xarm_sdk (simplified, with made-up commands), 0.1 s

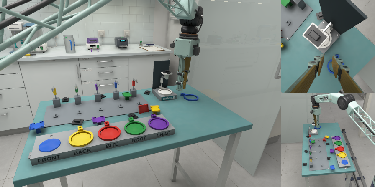R 586 -869 73, -1 2 -100, 55 -84 -3, 32. Base. Camera -153 -353 411, 85 -33 -41, -35 -94 2
arm.set_servo_cartesian([586.4, -869.1, 73.0, -178.4, -0.1, 33.2])
arm.set_gripper_position(153)
base.move(0.0, 0.0, 0.0)

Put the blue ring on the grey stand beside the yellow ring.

arm.set_servo_cartesian([605.1, -893.5, 69.6, -179.9, 0.0, 34.7])
base.move(0.0, -0.2, 0.0)
